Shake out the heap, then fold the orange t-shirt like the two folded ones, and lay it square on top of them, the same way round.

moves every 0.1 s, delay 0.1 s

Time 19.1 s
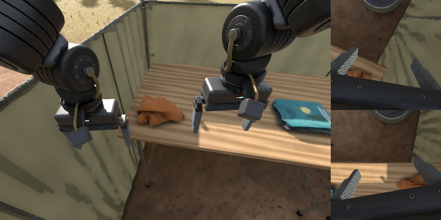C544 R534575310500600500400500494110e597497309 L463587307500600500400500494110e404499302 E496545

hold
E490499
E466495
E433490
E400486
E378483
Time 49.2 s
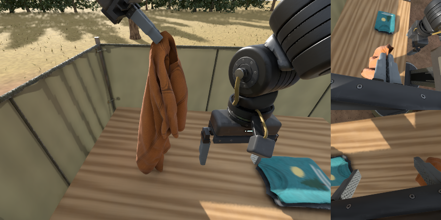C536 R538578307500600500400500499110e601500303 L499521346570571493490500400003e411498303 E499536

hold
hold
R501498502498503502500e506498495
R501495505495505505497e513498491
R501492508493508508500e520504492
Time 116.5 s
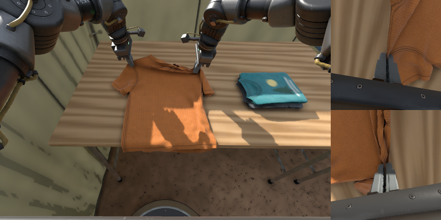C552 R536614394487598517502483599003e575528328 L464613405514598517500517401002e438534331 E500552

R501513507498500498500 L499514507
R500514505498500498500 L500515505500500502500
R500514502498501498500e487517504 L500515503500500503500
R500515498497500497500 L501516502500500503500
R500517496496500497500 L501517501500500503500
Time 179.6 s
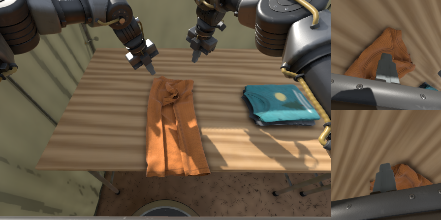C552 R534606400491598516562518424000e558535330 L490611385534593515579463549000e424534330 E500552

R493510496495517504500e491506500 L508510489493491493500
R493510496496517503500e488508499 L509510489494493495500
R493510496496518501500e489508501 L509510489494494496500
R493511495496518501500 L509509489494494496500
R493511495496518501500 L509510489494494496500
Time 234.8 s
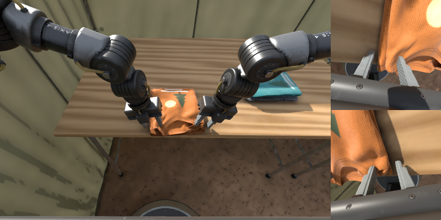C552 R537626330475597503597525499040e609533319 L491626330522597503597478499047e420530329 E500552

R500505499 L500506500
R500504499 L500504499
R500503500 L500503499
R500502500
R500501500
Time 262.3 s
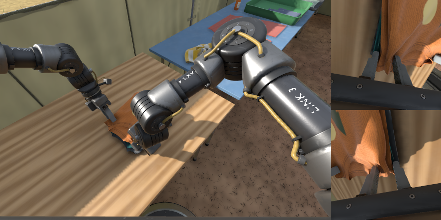C552 R477643321470590531569542441030e542548328 L444643349534590475568457440030e391545320 E500552

hold
R500500500
hold
hold
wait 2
R501500499 L500500501
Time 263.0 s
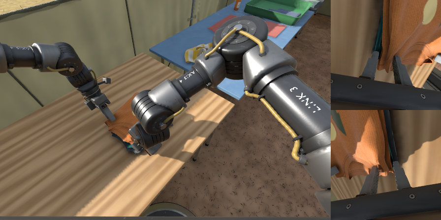C552 R477643321470590531569542441030e542548329 L443643349534590475568458440030e391545321 E500552

R502500498 L499500501
R503500497 L497500502
R504500497 L496500503
R505500496 L496500504
R505500496 L495500504
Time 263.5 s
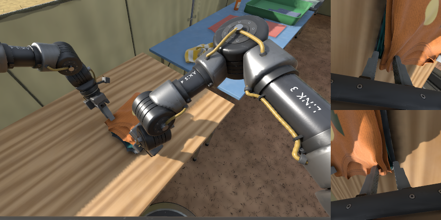C552 R479643319470590531569543441030e543548329 L442643350534590475568457440030e391545321 E500552

R505500496 L495500505
R506500495 L495499505
R506499495 L495498505
R506497495 L494497505
R507496495 L494497506e499502500
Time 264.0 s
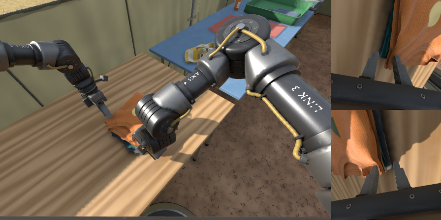C552 R481643317470590531569543441030e543548329 L439643353534590475568457440030e391545321 E500552

R507495495 L495495506e499503500
R509491497500501498500 L496491506502499500500e496500497
R510486499501501496500 L497486508504499500500e494494496
R513481502501501496500 L497481509504499499500e493491495
R515477505501501496500 L499476510504499499500
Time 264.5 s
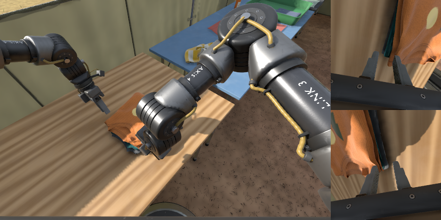C552 R486638315473591531569541441030e543543328 L437638356535591478568459439030e390545320 E500552

R518476508501501495500 L502475509504499499500
R519475509501500495500 L505475510505499499500
R520476510 L505478509505499499500
R520478512500501498500 L506479508505499499500
R522479515500501498500 L508480507505499500500
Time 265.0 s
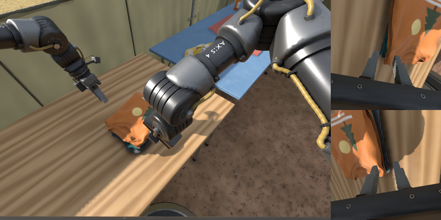C552 R496624321480592533571537440030e553527327 L439624362537592487568464437030e387537317 E500552

R524479518500500498500e532480498 L509481508505499500500
R527479520500500498500e537481497 L509481509505499499500
R529479522e541484496 L510481510505499499500
R530479524500500499500e544487494 L510482511505499500500
R530480526500500499500 L510483511505500500500
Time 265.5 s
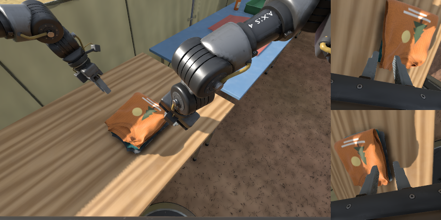C552 R510613331483593533572535440030e572519326 L443615367538593496569469435030e387532316 E500552

R527483523 L509485509505500499500
R520487518500501499500 L507489507503499499500
R511493510
R503498504500500499500 L500499501501500500500
hold
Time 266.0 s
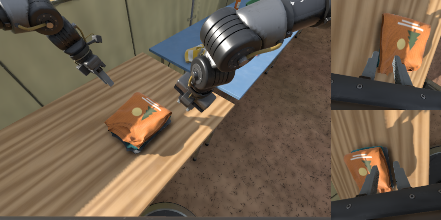C552 R519607339484593533572534440030e584516323 L446610370538592501570472434030e388530316 E500552

hold
R496501499500496499500
R492502499500491497496
R487503499500486496500
R484505498500483495493 L500500500
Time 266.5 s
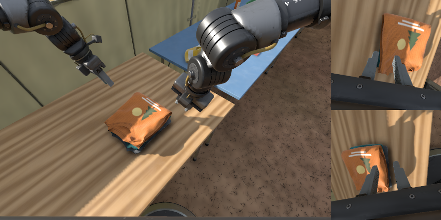C552 R516608339484594531580531449026e581517324 L446610370538592501570472434030e388530316 E500552

R482506498500481495500
R482506498500481495500
R483506498500481495500e482501502
R483507497500480494496
R483508497500480494500
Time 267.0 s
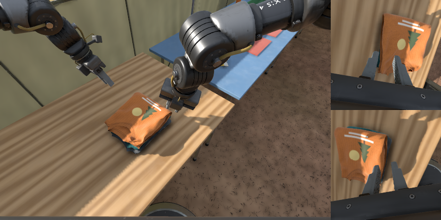C552 R507612338484595525595522480019e572519325 L446610370538592501570472434030e388530316 E500552

R482508497500481495500
R483508498500481495500
R483509498500481495495
R484509497499481494500
R483509497500481494500
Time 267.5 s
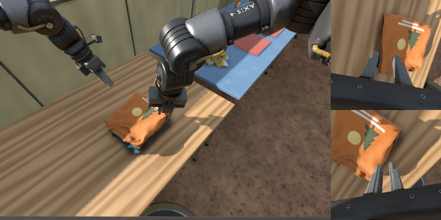C552 R498616337486597519598512514014e562521327 L446610370538592501570472434030e388530316 E500552

R483509497500481495500
R483510497500481495496
R484511497499481496500
R482512497499481497500e479505498
R481513496499482498500
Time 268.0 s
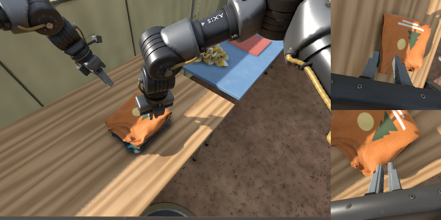C552 R489622335488598513588504546010e551524326 L446610370538592501570472434030e388530316 E500552

R481513497500483498500
R481514497499482498500
R481515497499482498503
R481515496499482498500
R483515496500482498494
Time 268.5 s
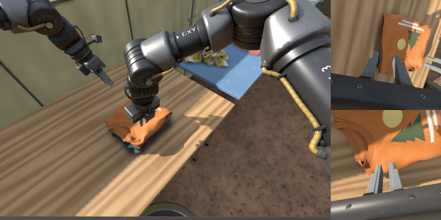C552 R479629333489599508569502572013e540529325 L446610370538592501570472434030e388530316 E500552

R485515496500482498500
R487514496499483498500
R489514496499484498500
R492512495499486499500e489514499
R495511495500492499500e495515501
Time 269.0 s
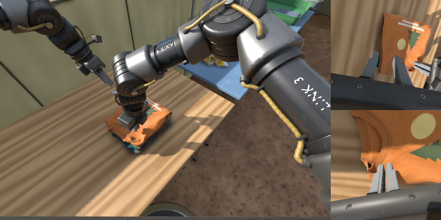C552 R472637332491600503545501589005e531535323 L446610370538592501569472434030e388530316 E500552

R496511495
R496511495
R496510495e497514501
R498510495e499516502
R499509496e501512502
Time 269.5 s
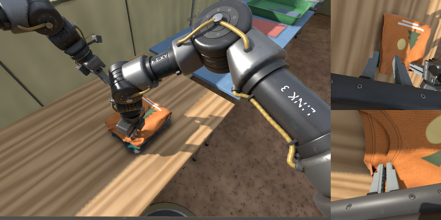C552 R470642329491600503543501590005e530542324 L446610370538592501569472434030e388530316 E500552

R500507497500500500497e500509501
R500505498e501505501
R500503499500500500506
hold
hold
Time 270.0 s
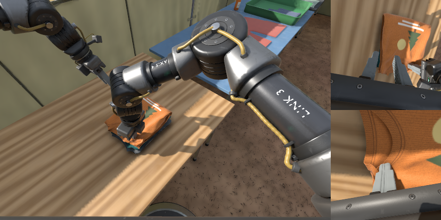C552 R470645328491600503543501590004e530545324 L446610370538592501569472434030e388530316 E500552

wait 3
R501502500
R501503499500500500506
R500503498
R499502497500500500511
R499502497
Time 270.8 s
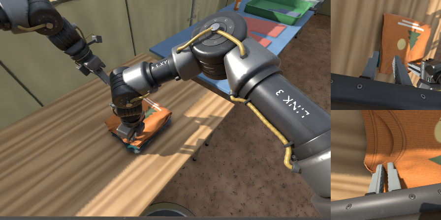C552 R470645328491600503543501591014e529545324 L446610370538592501569472434030e388530316 E500552

R499503497500500500507
R499503496
R499502497500500500506
R499502496
R499502497500500500507
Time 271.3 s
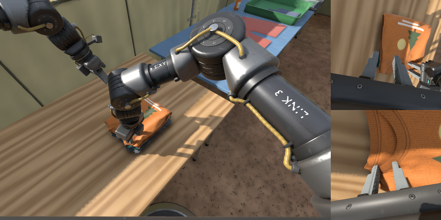C552 R469645326491600504543500590027e529545324 L446610370538592501569472434030e388530316 E500552

R499502496
R499502497499500500506
R499502496499500500500
R499502497
hold
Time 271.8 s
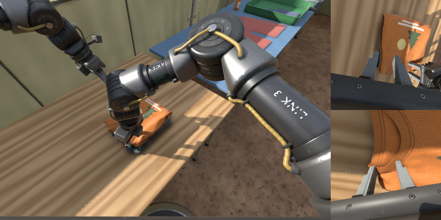C552 R468645325491600504542501591040e528545323 L446610370538592501569472434030e388530316 E500552

hold
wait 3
R500501498
R500498498
R500494499
R500490499
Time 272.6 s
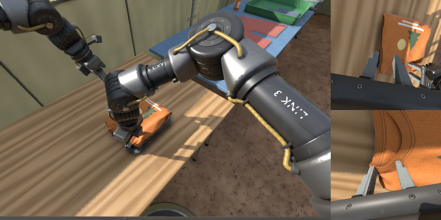C552 R468644324491600504542501591040e528544323 L446610370538592501569472434030e388530316 E500552

R501486500
R504479500
R507474500500501500504
R510473501500503500500
R513475502500506501511
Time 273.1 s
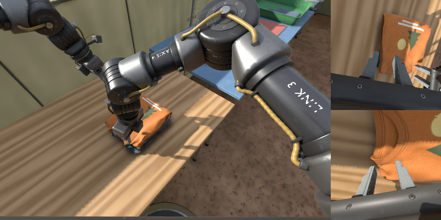C552 R470634324491600504544501590040e531538324 L446610370538592501569472434030e388530316 E500552

R519477505501509502500
R526478509501512502508
R533479512501514502500
R537480513501514502507
R540481513501513502500
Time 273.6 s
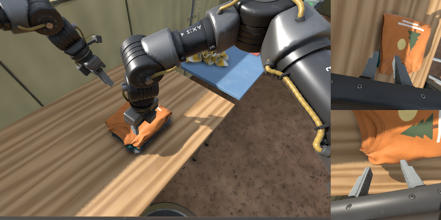C552 R483623328489599507560501580065e545530326 L446610370538592501569472434030e388530316 E500552

R540481513501513502506e542483501
R540482512502513502500
R538483509502512502506
R538483507502510502500
R538484506501509501504
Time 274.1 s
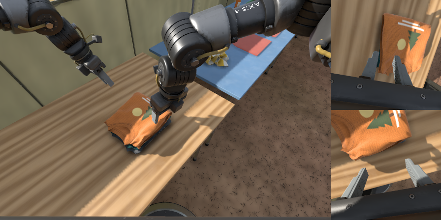C552 R503613334487598513577502564078e567522327 L446610370538592501569472434030e388530316 E500552

R539485505501509501500
R540485504502509501505
R541485502502509501500
R540486501502509501503e539488485
R534490501502507501500
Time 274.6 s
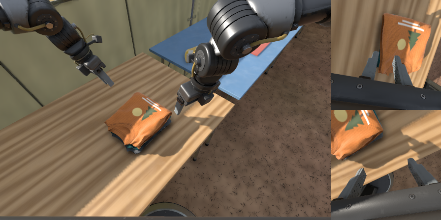C552 R524605336487597519586502551090e589517322 L446610370538592501569472434030e388530316 E500552

R525493501501505501500
R514496500500503500500
hold
hold
hold
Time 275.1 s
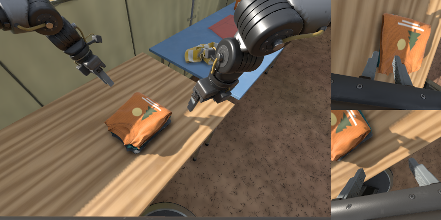C552 R533602336487597521589502545090e599515318 L446610370538592501569472434030e388530316 E500552

L494498493499499501504
L488496485499497502513
L481494477499495502500
L476494471499494502508
L474493468498494503500
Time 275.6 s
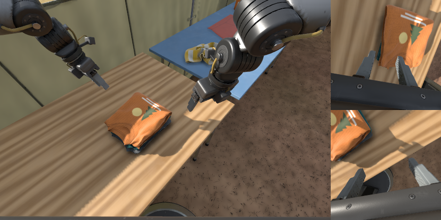C552 R533602336487597521589502545090e599515318 L439608361536593502574473439051e379528309 E500552

L474493468498495503509
L475493469498495503500
L475493469498494504508
L475493469498494504500e478495473
L474493468498494503508e480495472
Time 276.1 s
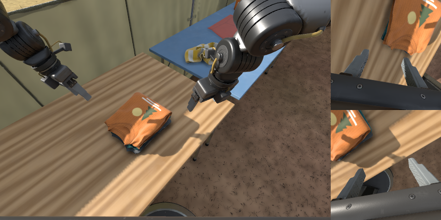C552 R533602336487597521589502545090e599515318 L426604345530595503582477447068e366527295 E500552

L474493468498494503500
L474493468498494503509
L474493468498495504500
L476494470498495504505
L480495475498495503500
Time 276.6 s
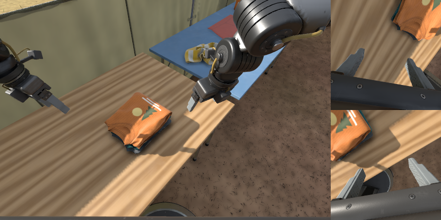C552 R533602336487597521589502545090e599515318 L412601329524597504588480457090e356527280 E500552

L484496481498496502500
L491497490
L497499496
hold
L501500500
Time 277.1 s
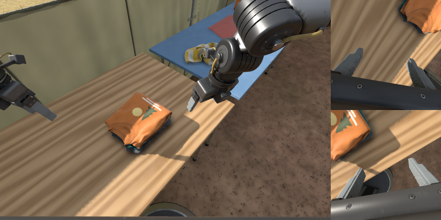C552 R533602336487597521589502545090e599515318 L408600323522598503590481460091e353529275 E500552

hold
hold
hold
hold
hold
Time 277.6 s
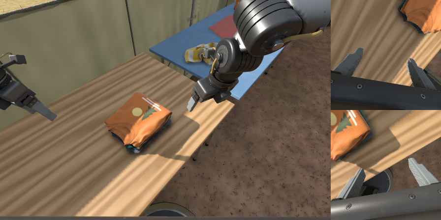C552 R533602336487597521589502545090e599515318 L408600323522598503590481460091e353528275 E500552

hold
L500500500
hold
hold
hold
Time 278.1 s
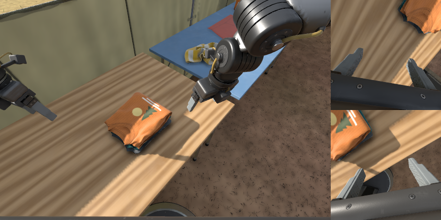C552 R533602336487597521589502545090e599515318 L408600323522598503590481460091e353528275 E500552

done
